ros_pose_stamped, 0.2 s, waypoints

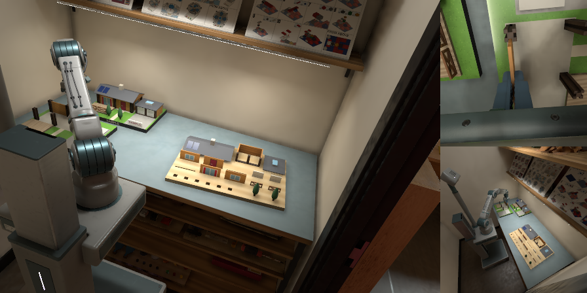R 527 455 114, 0 0 -100, -100 -3 0, 3. Base. Camera -572 -520 854, 82 17 -55, 29 -94 15
pose: {position: {x: 0.5271, y: 0.4554, z: 0.1140}, orientation: {x: -0.717, y: 0.697, z: -0.001, w: 0.002}}
gripper: {position: 0.0030}
base: {forward: 0.0000, left: 0.0000, turn_left: 0.000}

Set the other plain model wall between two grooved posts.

pose: {position: {x: 0.5268, y: 0.4547, z: 0.1088}, orientation: {x: -0.717, y: 0.698, z: 0.000, w: 0.002}}
gripper: {position: 0.0000}
base: {forward: -0.0001, left: 0.0000, turn_left: 0.000}
